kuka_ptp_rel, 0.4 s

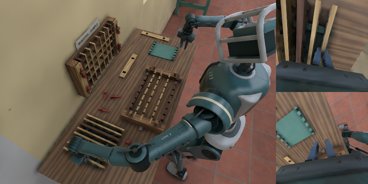R joints 79 70 -79 109 -93 93 -50, 420 -340 172, 0 0 -100, -100 1 0, 22. L joints 71 68 -91 52 -84 71 -4, 441 612 38, 0 0 -100, -23 97 0, 9. Torso joints 413. Base. Camera 59 678 1039, 35 -47 -81, -79 -61 1

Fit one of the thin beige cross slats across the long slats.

L: PTP_REL {A1 6.90, A2 4.26, A3 1.79, A4 7.03, A5 -3.69, A6 7.92, A7 3.50}
L: GRIP(0.0)
